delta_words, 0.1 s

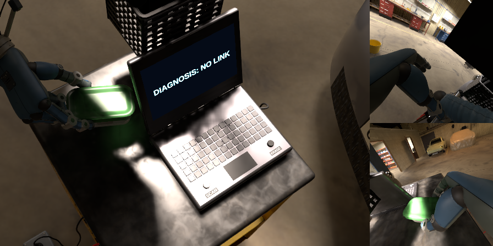R -175 977 532, 75 65 11, 18 -4 -98, 61, tips 29 15 198, 27 132 200, 11 72 101, -19 69 90. L -532 721 643, 85 51 9, 14 -6 -99, 154, tips 26 17 196, 37 -167 199, 7 -168 200, -22 -169 194. Camera 1988, 7 89 45, 100 -8 0

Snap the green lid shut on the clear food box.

R right 29 down 6 away 56 tipaway 1 ccw 1 tipright 1 close 15t502528497i503474497m500500500r500500500 L right 0 tipaway 0
